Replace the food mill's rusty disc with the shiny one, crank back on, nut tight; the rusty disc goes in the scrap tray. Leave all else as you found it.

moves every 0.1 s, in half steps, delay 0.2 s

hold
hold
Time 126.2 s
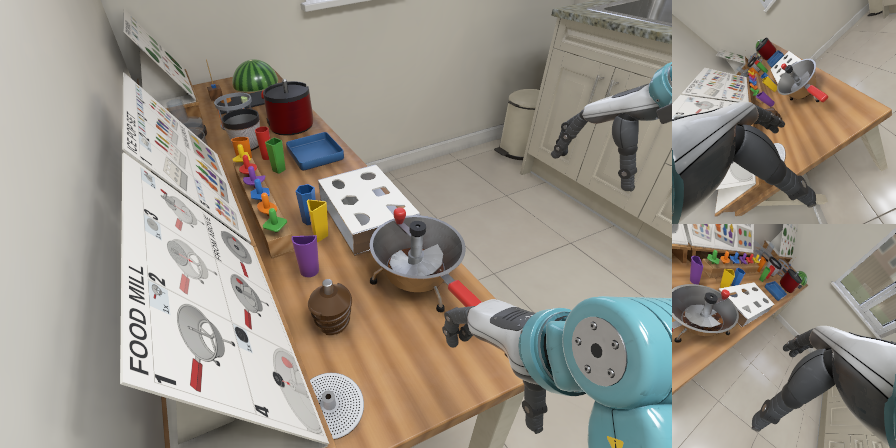C539 R591587389500600500456500590096t515488623i524605624m506606625e662577353 L534606314500600500544500410096t515512623i523394624m506394625e542595230

Li501500500
Li502500500m501500500
Li502500500m502500500
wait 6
Ri501500500
Ri502500500m501500500
Rm502500500
Rm502500500
hold
Ri501500500
hold
hold
B500499502
B501495507
B503490513
B505485520
B507480527
B508476533
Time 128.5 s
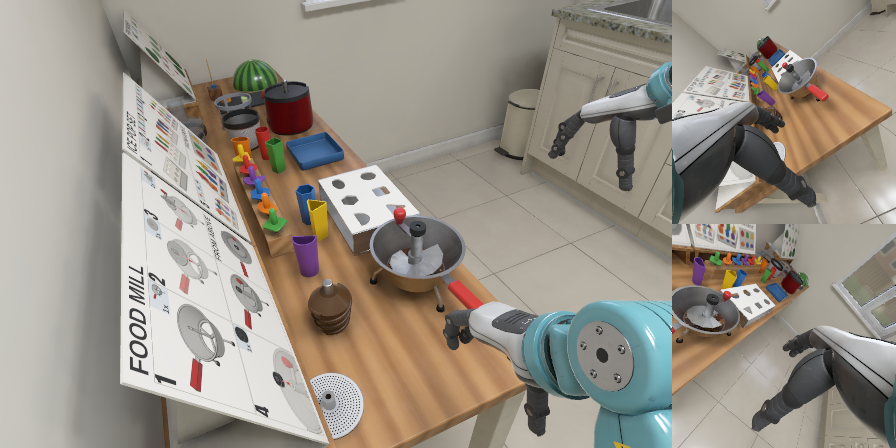C539 R589587389500600500454500589096t515488623i524605624m506606625e662577357 L535606313500600500546500411096t515512623i523394624m506394625e546595229

B510472539
B511467546
B513463551
B515460556
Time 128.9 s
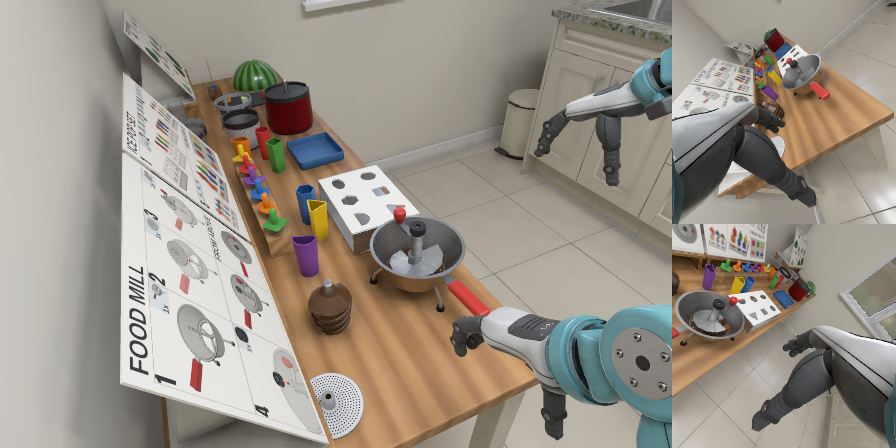C539 R584587392500600500445500583096t515488623i524605624m506606625e659577369 L538606311500600500556500417096t515512623i523394624m506394625e560595229

B516456561
B517453566
B518450570
B520448573
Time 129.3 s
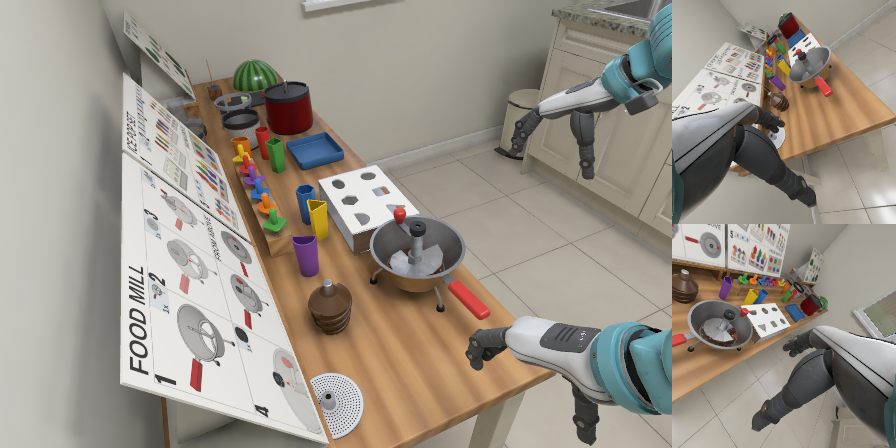C539 R575587396500600500431500572096t515488623i524605624m506606625e653577387 L544606308500600500569500428096t515512623i523394624m506394625e580595231

B521446576
B522444579
B522442582
B523441583
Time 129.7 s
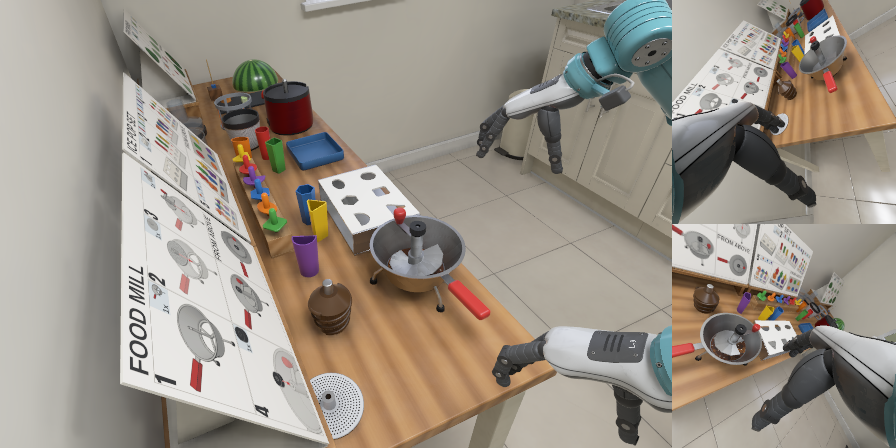C539 R562587398500600500416500555096t515488623i524605624m506606625e640577407 L552606305500600500584500445096t515512623i523394624m506394625e605595239

B523441584
B523441584
B523440584
B523440583
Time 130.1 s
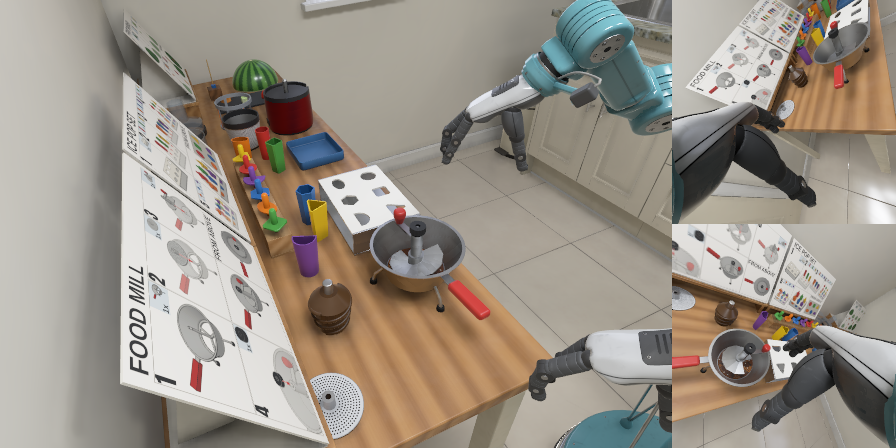C539 R548587398500600500405500532096t515488623i524605624m506606625e621577426 L562606305500600500595500468096t515512623i523394624m506394625e630595254

B523441583
B522443581
B521445579
B521446576
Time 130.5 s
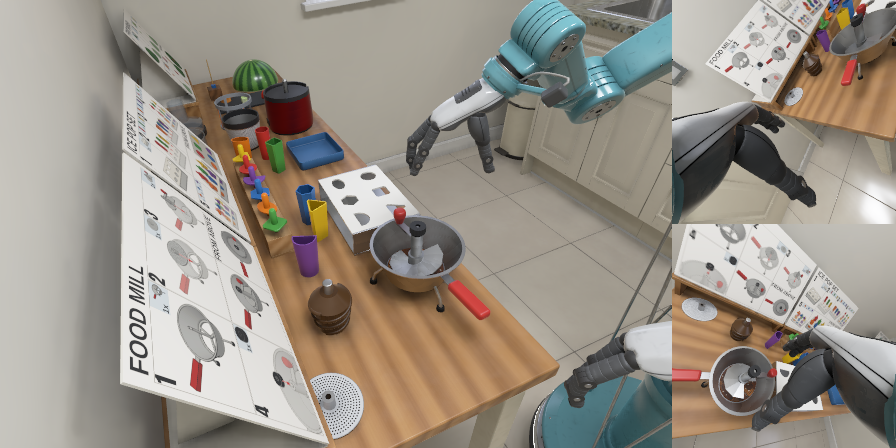C539 R534587393500600500400500507096t515488623i524605624m506606625e598577439 L571606307500600500600500493096t515512623i523394624m506394625e650595274

B520448572
B518451568
B517454565
B516457561
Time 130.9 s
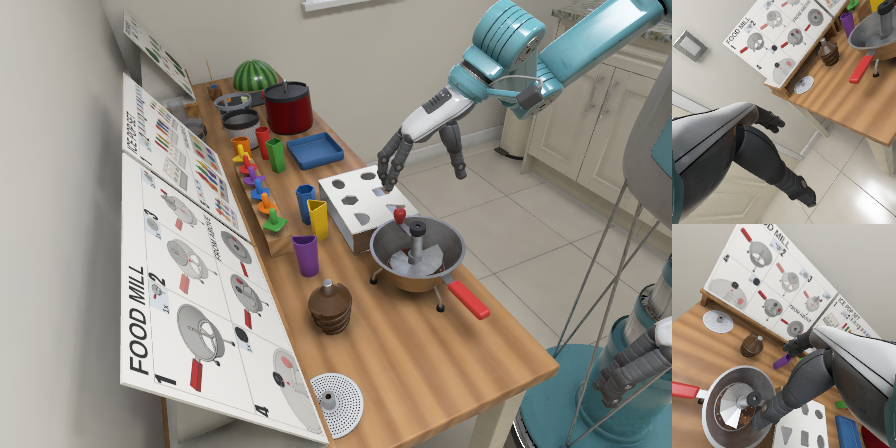C539 R523587387500600500401500484096t515488623i524605624m506606625e575577445 L578606311500600500599500516096t515512623i523394624m506394625e662595296

B514461555
B512464549
B511468544
B509473539
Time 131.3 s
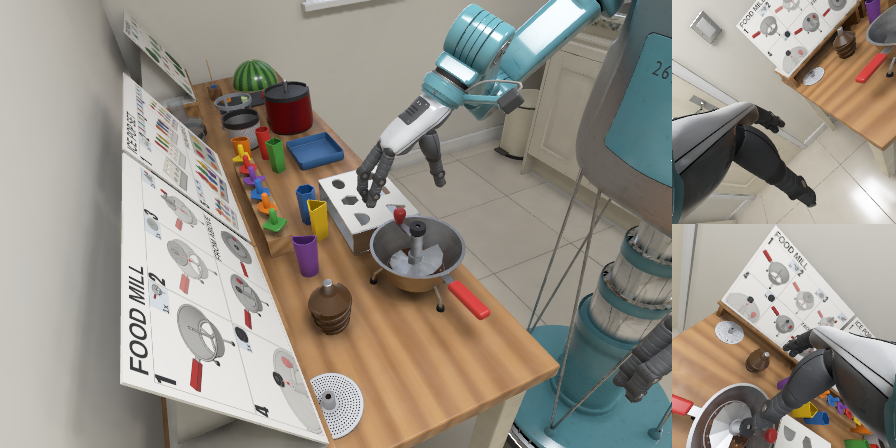C539 R516587379500600500406500467096t515488623i524605624m506606625e558577446 L584606315500600500594500533096t515512623i523394624m506394625e668595315

B508477532
B506482525
B504486519
B502491513
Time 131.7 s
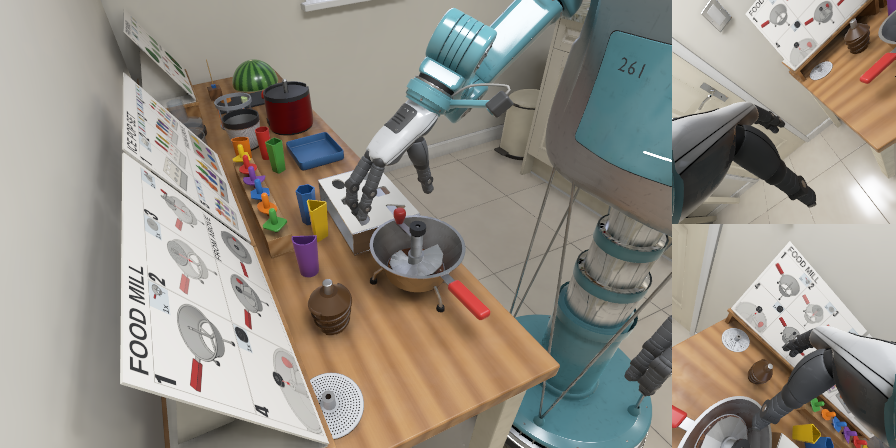C539 R512587374500600500410500457096t515488623i524605624m506606625e547577446 L586606317500600500590500543096t515512623i523394624m506394625e671595326

hold
hold
hold
hold
